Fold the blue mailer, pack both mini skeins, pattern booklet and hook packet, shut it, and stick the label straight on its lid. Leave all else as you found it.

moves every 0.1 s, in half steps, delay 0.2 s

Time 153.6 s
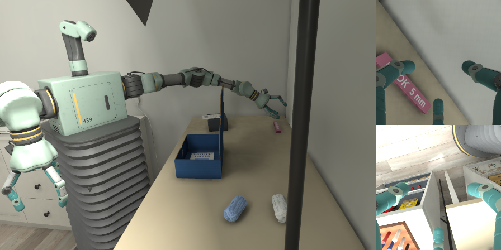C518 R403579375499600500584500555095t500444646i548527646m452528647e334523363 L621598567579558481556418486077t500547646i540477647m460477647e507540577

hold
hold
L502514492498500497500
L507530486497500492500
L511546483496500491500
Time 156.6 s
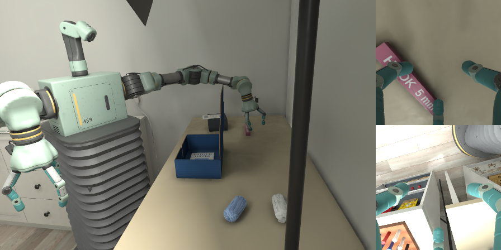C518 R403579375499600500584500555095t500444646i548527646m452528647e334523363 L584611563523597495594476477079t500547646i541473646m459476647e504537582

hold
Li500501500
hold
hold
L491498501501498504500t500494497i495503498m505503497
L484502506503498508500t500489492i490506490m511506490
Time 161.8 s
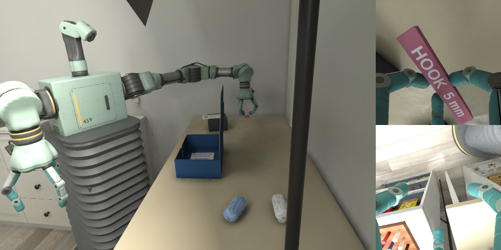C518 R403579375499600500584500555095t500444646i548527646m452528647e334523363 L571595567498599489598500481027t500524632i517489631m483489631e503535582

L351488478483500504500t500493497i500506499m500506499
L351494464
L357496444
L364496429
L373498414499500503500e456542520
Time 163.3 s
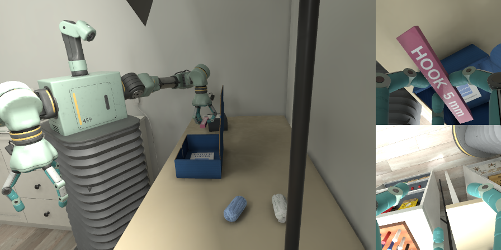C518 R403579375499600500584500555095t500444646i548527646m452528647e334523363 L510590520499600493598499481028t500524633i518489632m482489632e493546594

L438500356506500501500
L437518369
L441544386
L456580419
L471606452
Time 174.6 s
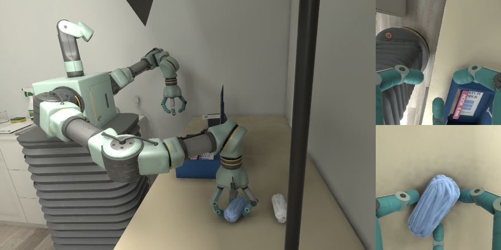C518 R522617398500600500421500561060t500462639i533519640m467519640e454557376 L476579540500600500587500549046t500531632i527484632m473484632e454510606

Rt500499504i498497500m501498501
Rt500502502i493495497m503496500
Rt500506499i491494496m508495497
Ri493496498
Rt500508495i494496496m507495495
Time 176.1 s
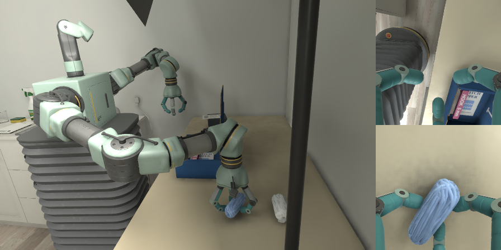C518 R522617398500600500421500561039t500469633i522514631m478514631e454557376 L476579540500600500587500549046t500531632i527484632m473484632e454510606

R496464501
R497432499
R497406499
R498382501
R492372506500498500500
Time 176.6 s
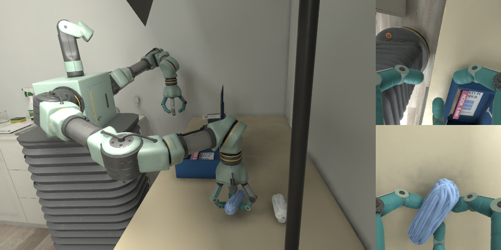C518 R522613398500600500421500561038t500468633i521513631m479513631e454555376 L476579540500600500587500549046t500531632i527484632m473484632e454510606

R470382520500494500500
R443400540500488500500
R416436565500484500500
R401464582500480500500
R395486596501478502500
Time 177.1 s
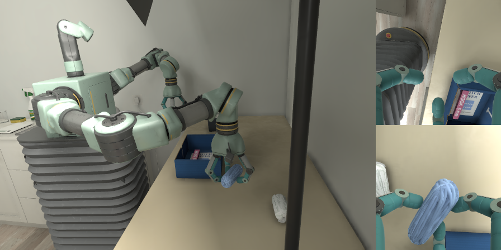C518 R519591400501600500419501559038t500468633i521513631m479513631e454542373 L476579540500600500587500549046t500531632i527484632m473484632e454510606

R399494605501476502500
R411496616501476502500t500505499i496496498m505496497
R427496625501476502500
R444496633501476502500
R465494639501476502500
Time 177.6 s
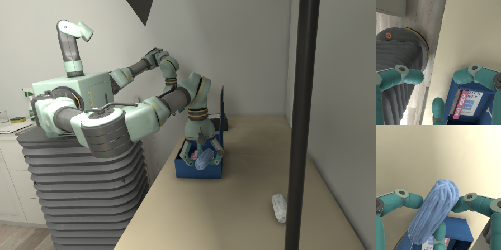C518 R500586419501600500412501547038t500468633i521513631m480513631e451538369 L476579540500600500587500549046t500531632i527484632m473484632e454510606

R486494641501476502500
R506494643500476500500
R525494639500476500500e571506621
R539500635500478500500
R542524618500480500500t500506498m503496498
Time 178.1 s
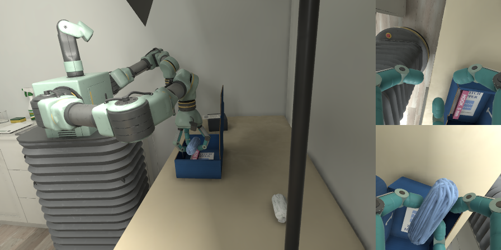C518 R494586446500600500405500532036t500468634i520513631m481513630e462535383 L476579540500600500587500549046t500531632i527484632m473484632e454510606

R539554594500484500500
R525588560
R513608530502494499500
R503614508
R497606499
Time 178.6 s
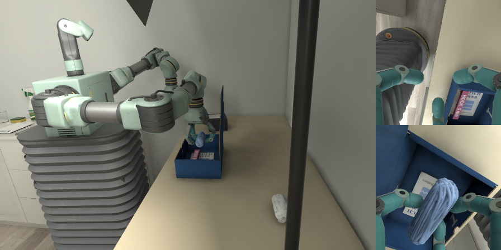C518 R502592468499600499402500519036t500468634i520513631m481513630e472541405 L476579540500600500587500549046t500531632i527484632m473484632e454510606

R497586499
R497566499
R497540499i497496498m502495498
hold
hold
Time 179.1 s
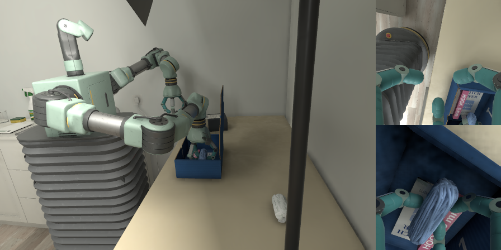C518 R503612469500600500402500518036t500469634i520512631m481513630e471557407 L476579540500600500587500549046t500531632i527484632m473484632e454510606

Rt500507496i497497498m503498499
hold
hold
hold
R499496498
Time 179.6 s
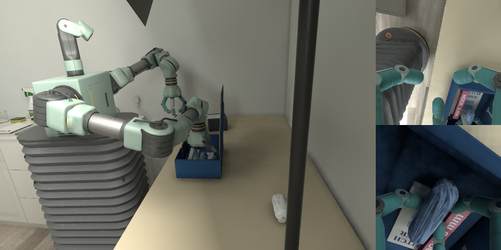C518 R503615469500600500402500518035t500469633i519513630m481513630e470559407 L476579540500600500587500549046t500531632i527484632m473484632e454510606

hold
R498496497
R498496497
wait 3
Rt500503499i498498499m502498499
Rt500499500i499500500m501500500
Rt500499501i501501500m499501500
Rt500498504i503501500m497501500
Rt500498505i504502500m496502500
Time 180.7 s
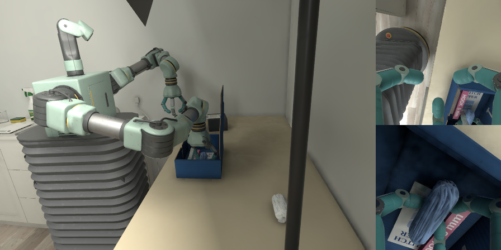C518 R503615469500600500402500518036t500469633i519513631m481513630e470559407 L476579540500600500587500549046t500531632i527484632m473484632e454510606

Rt500492509i512505509m489505509
Rt500487510i513506514m487506514
Rt500490507i510504511m490504511
Rt500496504i507503507m490504509
Rt500502500m495502503
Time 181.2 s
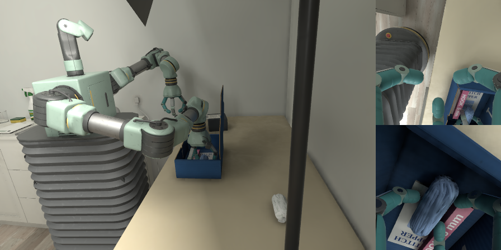C518 R503615469500600500402500518056t500459643i530518639m472518638e470559407 L476579540500600500587500549046t500531632i527484632m473484632e454510606

Rt500502499i503501502
Rt500503498
Rt500500499
hold
R499496498
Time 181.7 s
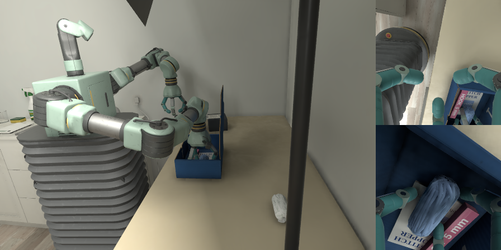C518 R503615469500600500402500518070t500457646i537521646m463522645e470559407 L476579540500600500587500549046t500531632i527484632m473484632e454510606

R499492498
R499484498
R497474499
R497458499
R496440498e509464499
R498426497
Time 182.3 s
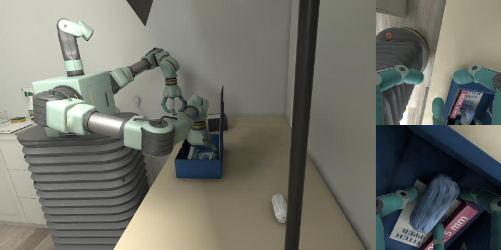C518 R503613469500600500402500518070t500457645i537521646m463522645e470558407 L476579540500600500587500549046t500531632i527484632m473484632e454510606

R497420499
R497432499
R497456499
hold
hold
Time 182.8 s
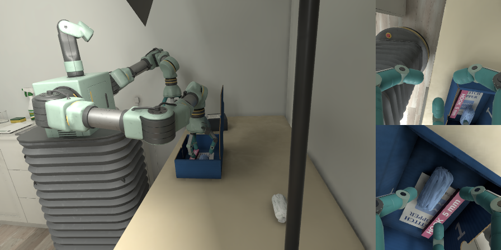C518 R503600469500600500402500518070t500457645i537521646m463522645e472548406 L476579540500600500587500549046t500531632i527484632m473484632e454510606

hold
R498468497t500496501i504502501m496502501
R493442490t500494501i505503501m495503501
R478430457499500496500
R460442418499502491500
R449462383498502487500
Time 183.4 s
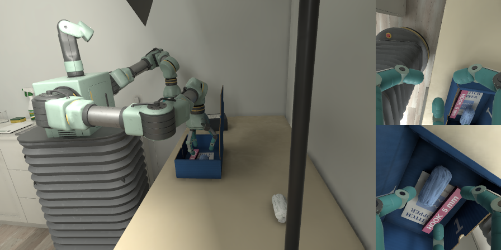C518 R503595469500600500402500518076t500454646i540523646m460523646e472544406 L476579540500600500587500549046t500531632i527484632m473484632e454510606

R447476362497502485500e437492369
R459484355497502485500e429504374
R475488351496502486500e421514377
R501490353497502488500
R526492355497504488500
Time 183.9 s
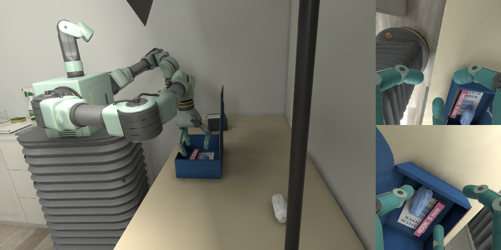C518 R495588449508600499402508519081t500451646i542524647m458524646e463538385 L476579540500600500587500549046t500531632i527484632m473484632e454511606

R555492365496504486500
R579492376494504484500
R598494392494502484500
R615494405497502485500
R624494420497502485500
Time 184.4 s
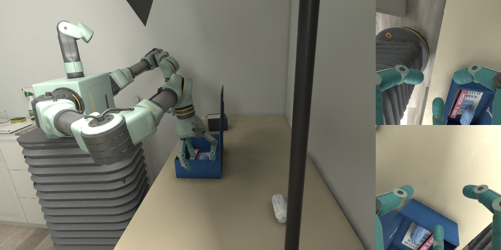C518 R501586421517598496404518521081t500451646i542524647m458524646e450542368 L476579540500600500587500549046t500531632i527484632m473484632e453511606

R631494430496502483500
R636496441496502483500
R637500450496502483500
R628520461496502486500
R612542469497502488500
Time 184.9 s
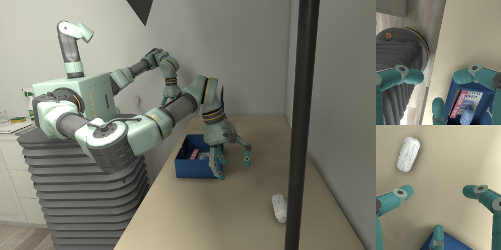C518 R525585404527596494406527522081t500451646i542524647m458524646e452547371 L476579540500600500587500549046t500531632i527484632m473484632e453511606

R582562479
R554566488
R528550496
hold
hold
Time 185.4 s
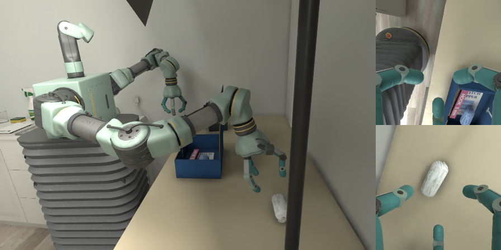C518 R546593397532594492408533522081t500451646i542524647m458524646e460552383 L476579540500600500587500549046t500531632i527484632m473484632e453511606

hold
hold
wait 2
R497498502
hold
hold
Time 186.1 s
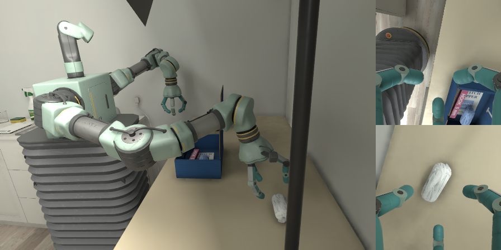C518 R548597397533594492409534522081t500451646i542524647m458524646e461554384 L476579540500600500587500549046t500531632i527484632m473484632e453511606

hold
R504518495500498500500
R512540489500496500500
R523568485500494500500
R528582484
R528580488
R521566491499498498500
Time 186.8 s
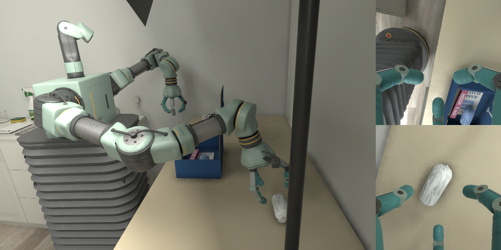C518 R550602396533594493408534521081t500451646i542524647m458524646e462556386 L476579540500600500587500549046t500531632i527484632m473484632e453511606

R512540497
R503518498
hold
hold
hold
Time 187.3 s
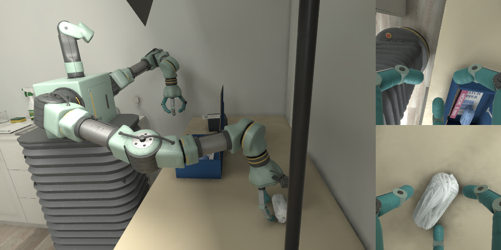C518 R554614395534594493408534519081t500451646i542524647m458524646e464561392 L476579540500600500587500549046t500531632i527484632m473484632e453511606

hold
Rt500509496i493496495m507496496
R497498499t500512492i490494491m510494492
R498500501t500512491i489494490m511494490
R500504500t500513490i489494490m511493490
R500506500t500510493i490494494m510494493
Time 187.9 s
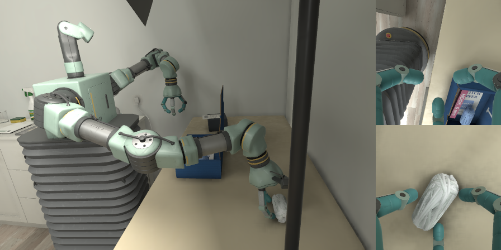C518 R554615394534594493408534519062t500461641i534519641m466520641e464561391 L476579540500600500587500549046t500531632i527484632m473484632e453511606

R500508500t500506498i491494496m509494496
R500510500t500501504i500499501m500499501
R500512500t500499505i499497500m501498500
R500512500t500501503i500498500m500498500
R500512500i498497499m502497499
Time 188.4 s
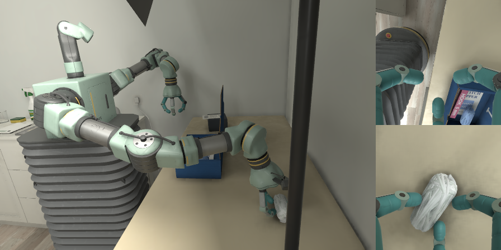C518 R555616394534594493408535519046t500465638i524516634m475516634e464561393 L476579540500600500587500549046t500531632i527484632m473484632e453511606

Rt500509496i492494494m508494494
Rt500512489i491494494m509494494
hold
R494502499t500510492i496495498m504495498
Ri496495498m503495498
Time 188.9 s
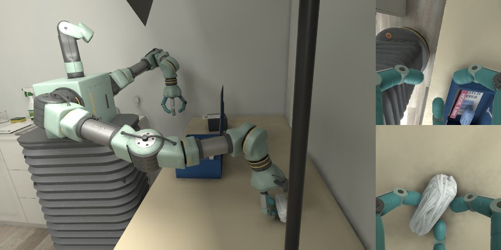C518 R556618394534594493408535519040t500466636i520514631m480514631e465561394 L476579540500600500587500549046t500531632i527484632m473484632e453511606

Ri497495498
hold
hold
R494494499
hold
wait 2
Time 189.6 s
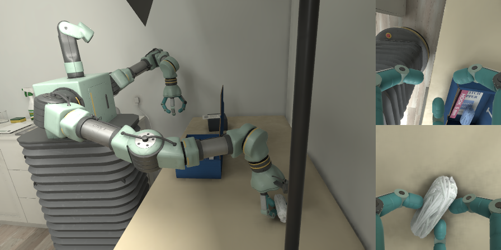C518 R555618394534594493408534519036t500468632i518514631m481514631e465562394 L476579540500600500587500549046t500531632i527484632m473484632e453511606

hold
R494482502
R491462501
R482430502
R473404506
R459384508
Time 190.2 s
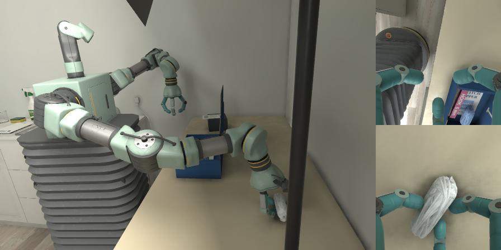C518 R555616394534594493408534519035t500469632i518513631m481513631e464561393 L476579540500600500587500549046t500531632i527484632m473484632e453511606

R447376511501500502500
R426388518502500503500
R402410526502500506500
R380442536501500509500
R366468541502500511500
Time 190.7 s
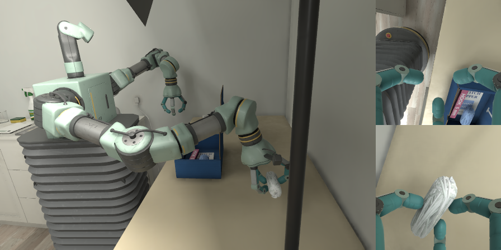C518 R548596396534594493408534519035t500469632i518513631m481513631e460555383 L476579540500600500587500549046t500531632i527484632m473484632e453511606

R360486550503498512500
R359494555503498512500
R363498565502498513500
R369496575502500513500
R378496588503500515500
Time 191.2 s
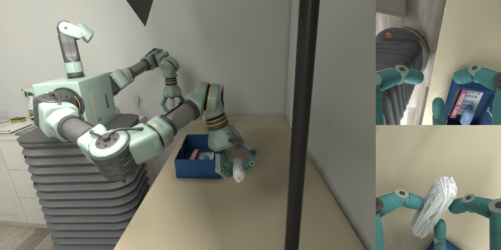C518 R523589404529596494406529519035t500469632i518513631m481513631e450552370 L476579540500600500587500549046t500531632i527484632m473484632e453511606

R389494600504500514500
R406492615504500514500
R424490627504498514500
R445490637502498513500
R464490644502498513500
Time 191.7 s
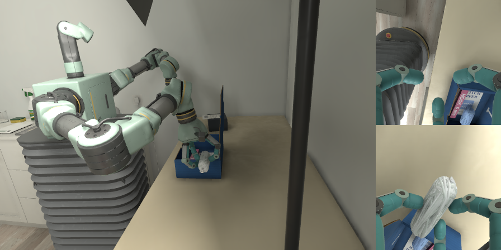C518 R500588421521598496404522519035t500469632i518513631m481513631e449545367 L476579540500600500587500549046t500531632i527484632m473484632e453511606

R482490646502500513500
R499490647503500512500e579480623
R512492645502500511500e572490630
R522492646504498509500
R530494643502498511500
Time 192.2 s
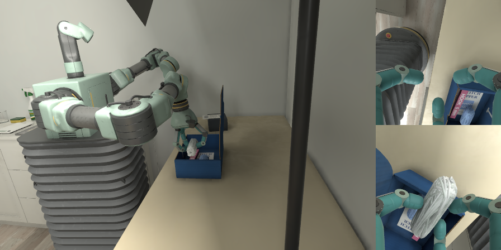C518 R493587449513599497403513519035t500469632i518513631m481513631e463537385 L476579540500600500587500549046t500531632i527484632m473484632e453511606

R536494642502498511500
R544494639502500511500
R547500637504500509500
R547520625503500508500
R540548608504500507500e509554629
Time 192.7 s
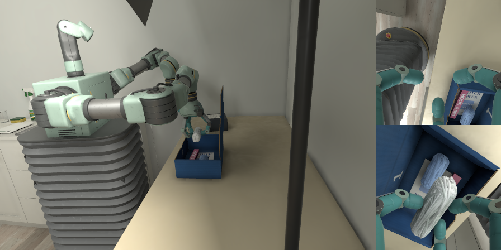C518 R500586477505600498402505518035t500469632i518513631m481513631e474535413 L476579540500600500587500549046t500531632i527484632m473484632e454510606

R528582575
R515606541
R506616513
R501612502
R499592498
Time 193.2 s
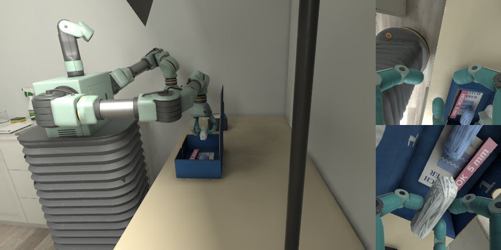C518 R508596498500600499402500518035t500469632i518513631m481513631e476544435 L476579540500600500587500549046t500531632i527484632m473484632e454510606

R497570499
R496540498
hold
R498504497
hold
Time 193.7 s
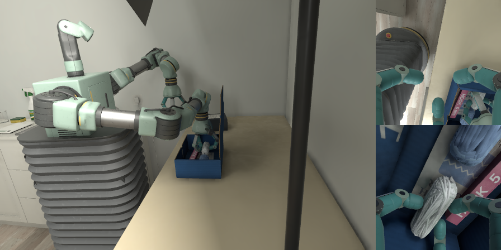C518 R508614498500600500402500518035t500469632i518513631m481513631e474558436 L476579540500600500587500549046t500531632i527484632m473484632e454510606

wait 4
R498496497
hold
hold
R499498498t500504500i499497500m501497500
R499496498t500500507i506501507m494501507
Rt500491512i512504510m486505512
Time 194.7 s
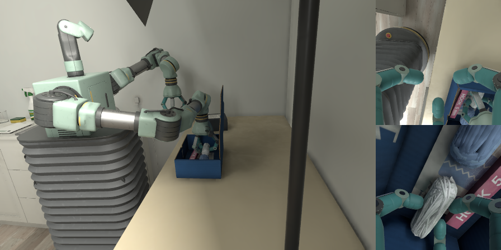C518 R508615498500600500402500518035t500469632i518513631m481513631e474559436 L476579540500600500587500549046t500531632i527484632m473484632e454510606

Rt500488511i515506511m483507512
Rt500487507i515506508m483507509
Rt500493503i510505505m491504504
Rt500499501m496502502
Ri502501501m500501500
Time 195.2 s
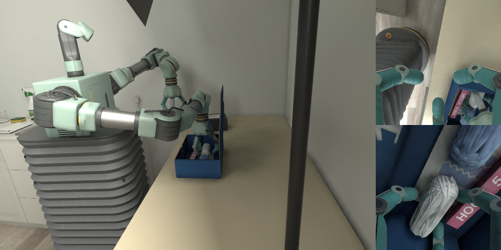C518 R508615498500600500402500518067t500456645i534520644m464521645e474559436 L476579540500600500587500549046t500531632i527484632m473484632e454510606

Rm501500500
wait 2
R499494498
R499486498
R496474498
R496456498
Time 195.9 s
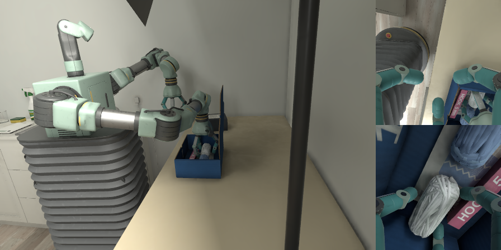C518 R508615498500600500402500518070t500457646i537521645m462522646e474559436 L476579540500600500587500549046t500531632i527484632m473484632e454510606

R496440498
R499426498
R497420499
R499432498
R496454498
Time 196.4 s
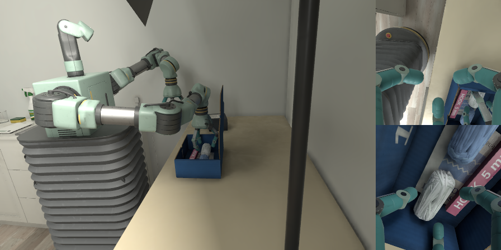C518 R508605498500600500402500518070t500457646i537521645m463522646e475553435 L476579540500600500587500549046t500531632i527484632m473484632e454510606

hold
hold
R499496498
hold
hold
